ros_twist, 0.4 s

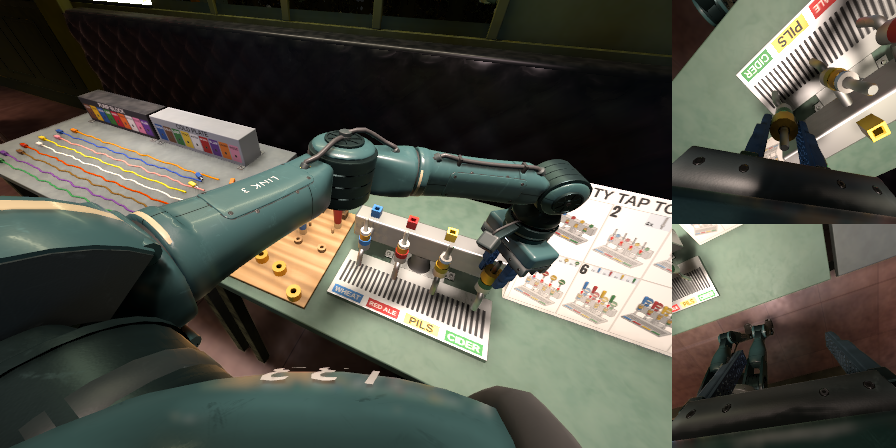R 310 -368 384, 0 0 -100, 0 -100 0, 110. L 516 -59 146, 0 0 -100, 73 68 0, 34. Base. Head 32 45. Camera 99 42 585, 60 37 -71, 52 -85 0

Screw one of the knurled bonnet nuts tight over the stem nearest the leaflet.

right_twist: {linear: {x: 0.000, y: 0.000, z: 0.000}, angular: {x: 0.00, y: 0.00, z: 0.00}}
right_gripper: {position: 0.110}
left_twist: {linear: {x: 0.000, y: 0.001, z: -0.001}, angular: {x: 0.00, y: 0.00, z: 0.13}}
left_gripper: {position: 0.049}
cmd_vel: {linear: {x: 0.000, y: 0.000}, angular: {z: 0.000}}
head: {pan: 0.00, tilt: 0.00}
